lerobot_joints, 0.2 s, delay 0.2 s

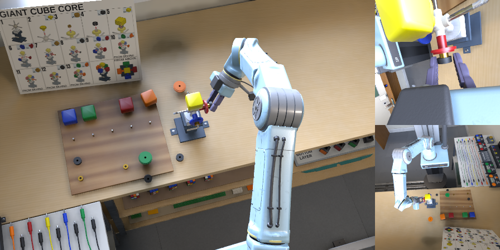R joints 21 59 9 72 -14 104 -133, 589 -70 159, -43 56 -71, 85 -1 -53, 28. Torso joints 553. Base. Camera 82 234 1336, 36 -16 -92, -28 -96 6
{"j1.pos": 21.0, "j2.pos": 59.4, "j3.pos": 9.0, "j4.pos": 72.1, "j5.pos": -13.8, "j6.pos": 103.8, "j7.pos": -133.3, "grip.pos": 39, "t1.pos": 552.9, "forward.pos": 0.0, "left.pos": 0.0, "turn_left.pos": 0.0}

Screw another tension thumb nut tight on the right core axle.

{"j1.pos": 24.1, "j2.pos": 53.3, "j3.pos": 11.3, "j4.pos": 83.8, "j5.pos": -1.8, "j6.pos": 80.6, "j7.pos": -135.1, "grip.pos": 16, "t1.pos": 552.7, "forward.pos": 0.0, "left.pos": 0.1, "turn_left.pos": 0.0}
